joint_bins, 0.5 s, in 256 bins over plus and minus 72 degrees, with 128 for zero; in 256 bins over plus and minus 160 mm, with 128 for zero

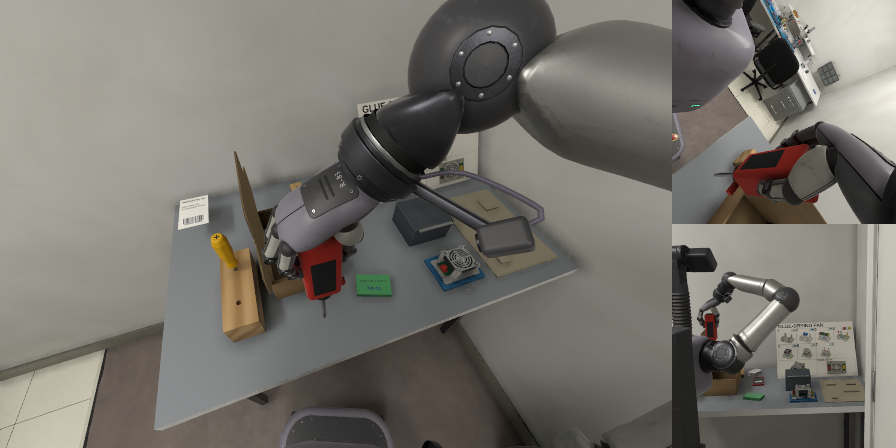R joints 149 45 78 118 -21 -64 -45, 267 28 362, 14 6 -99, -36 93 0, 36, tips 13 10 105, 17 59 106, 4 59 104, -10 59 102. Torso joints 718. Base. Head 2 50. Camera 127 1 588, 65 3 -76, 4 -100 0

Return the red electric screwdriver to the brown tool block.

120 87 126 94 127 138 128 67 128 128 128 128 128 128 128 128 128 128 128 128 128 128 128 128 128 128
